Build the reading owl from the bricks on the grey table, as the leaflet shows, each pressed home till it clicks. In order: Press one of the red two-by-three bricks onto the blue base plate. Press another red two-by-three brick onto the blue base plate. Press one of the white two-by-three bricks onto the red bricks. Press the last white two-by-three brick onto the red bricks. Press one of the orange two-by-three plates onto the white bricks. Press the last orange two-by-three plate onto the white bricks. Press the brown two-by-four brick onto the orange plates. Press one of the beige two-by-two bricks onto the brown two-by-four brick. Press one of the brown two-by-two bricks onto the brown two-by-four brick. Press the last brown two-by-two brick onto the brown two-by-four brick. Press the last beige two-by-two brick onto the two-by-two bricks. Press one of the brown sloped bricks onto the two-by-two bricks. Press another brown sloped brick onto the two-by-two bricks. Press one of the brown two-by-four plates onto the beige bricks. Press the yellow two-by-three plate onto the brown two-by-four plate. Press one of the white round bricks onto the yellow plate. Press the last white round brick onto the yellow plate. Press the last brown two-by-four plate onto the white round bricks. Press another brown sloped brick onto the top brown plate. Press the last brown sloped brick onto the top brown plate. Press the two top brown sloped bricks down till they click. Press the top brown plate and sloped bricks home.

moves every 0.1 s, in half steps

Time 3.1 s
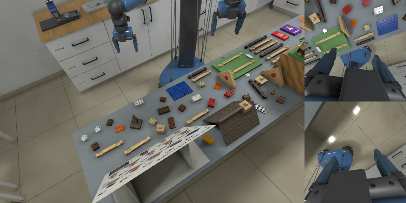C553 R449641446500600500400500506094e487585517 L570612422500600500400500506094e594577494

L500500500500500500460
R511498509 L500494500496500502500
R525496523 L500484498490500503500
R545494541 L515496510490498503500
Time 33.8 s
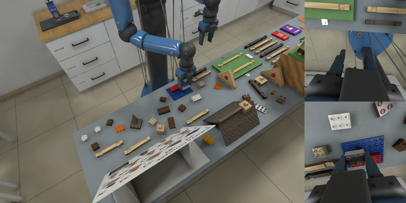C553 R527676404500600500411500455046e457610443 L563652465500600500408500461049e534589540

R501516498
R500522500
R500524500
R499518502
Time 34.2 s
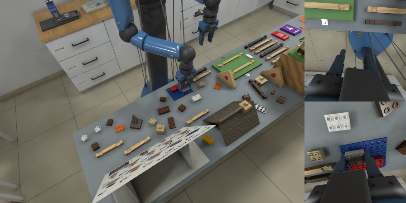C553 R527681404500600500411500455046e458610443 L563652465500600500408500461049e534589540

R499508504
R499504504
R500504500
R500506500
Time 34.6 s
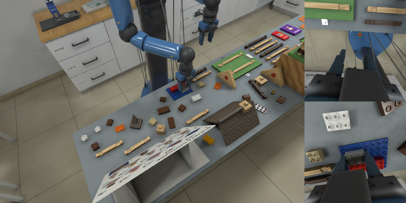C553 R527682404500600500411500455046e458610443 L563652465500600500408500461049e534589540

R500508500
R500516500
R500522500
R500524500
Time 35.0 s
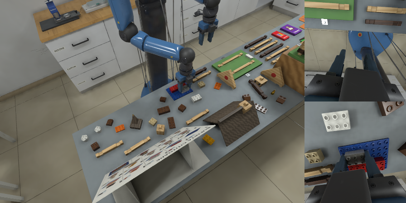C553 R527683404500600500411500455046e458610442 L563652465500600500408500461049e534589540

R500528500
R498530499
R498524499
R498510499
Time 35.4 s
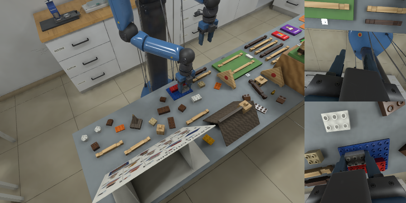C553 R527684404500600499411500455047e458610442 L563652466500600500408500461049e534589540

R500500500
R500496500
hold
hold
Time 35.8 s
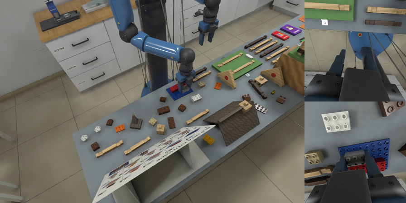C553 R527684404500600500411500454046e458611443 L563652465500600500408500461049e534589540

hold
hold
R500500500
hold
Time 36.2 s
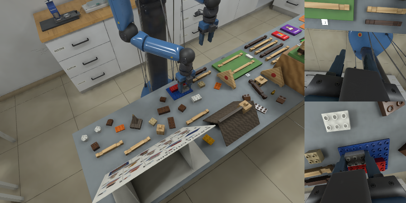C553 R527683404500600500411500455046e458610443 L563652465500600500408500461049e534589540

R500502500
R500502500500498500510
R500500500500498500509
hold
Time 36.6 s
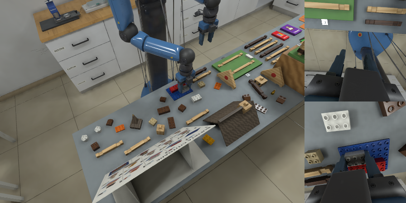C553 R527684404500600500411500454046e458610443 L563652465500600500408500461049e534589540

R500500500
hold
hold
R500498500
R501484498
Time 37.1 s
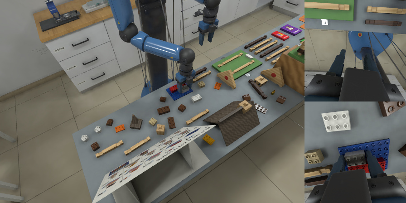C553 R527684404500600500411500454055e458610442 L563652465500600500408500461049e534589540

R505470493500502500500
R522466474500504500500
R540466455500506500497
R546472444499508502500
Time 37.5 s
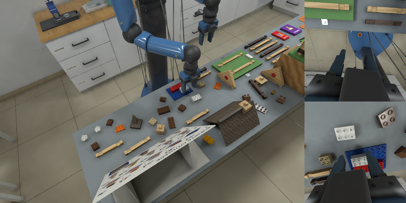C553 R531677399500600500410500456055e463610439 L563652465500600500408500461049e534589540

R547482441499510502500
R542496449500508500500
R531510462
R516518480
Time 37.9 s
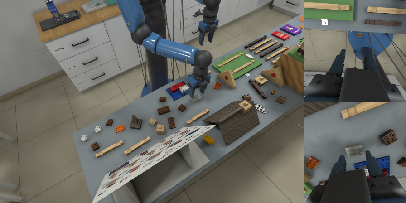C553 R540676387500600500408500461052e474608431 L563652465500600500408500461049e534589540

R506520496
R500514500
hold
hold
hold
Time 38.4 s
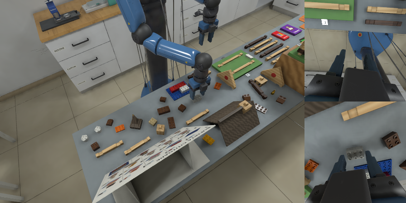C553 R541679387500600500408500461052e475607431 L563652465500600500408500461049e534589540

R499510502500502500493
R499520502
R501516503
R502508501
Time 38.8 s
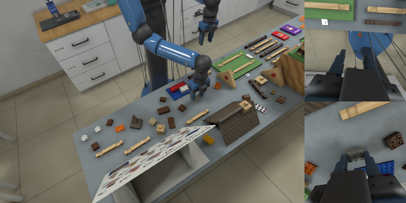C553 R541682387500600500408500462045e476607430 L563652465500600500408500461049e534589540

R500504500
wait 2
R500500500500500500460
R500500500500500500460
R500498500500500500460
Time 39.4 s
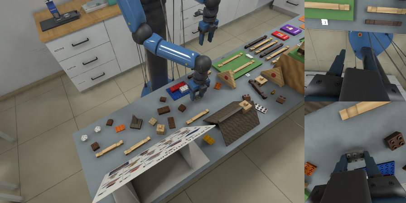C553 R541682387500600500408500462045e476607430 L563652465500600500408500461049e534589540

hold
R500500500500500500460
hold
R500496500
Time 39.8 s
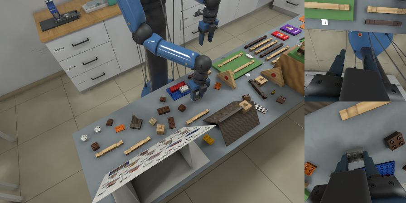C553 R541682387500600500408500462041e476607430 L563652465500600500408500461049e534589540

R497480501
R492460504500498500500
R469448514500496500500
R444444524500494500500
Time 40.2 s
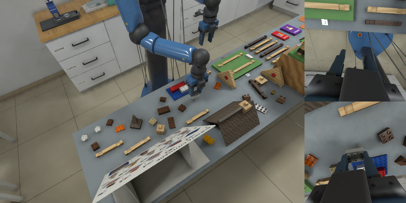C553 R536673389500600500408500460041e472608433 L563652465500600500408500461049e534589540

R424462534502492501500
R413482539502492501500
R421498535
R437508528499496502500
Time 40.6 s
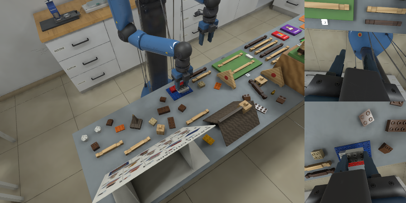C553 R519669397501600500410501456041e456610443 L563652465500600500408500461049e534589540

R462520518
R485524507
R496516501
hold
